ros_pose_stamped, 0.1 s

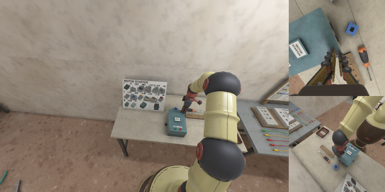R 615 -206 124, -1 1 -100, 85 -53 -1, 7. Base. Camera 58 183 972, 66 -4 -75, -6 -100 0
pose: {position: {x: 0.6150, y: -0.2059, z: 0.1236}, orientation: {x: -0.875, y: -0.485, z: 0.002, w: 0.004}}
gripper: {position: 0.0075}
base: {forward: 0.0000, left: 0.0000, turn_left: 0.000}

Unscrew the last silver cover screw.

pose: {position: {x: 0.6181, y: -0.2069, z: 0.1238}, orientation: {x: -0.713, y: -0.701, z: 0.001, w: 0.003}}
gripper: {position: 0.0000}
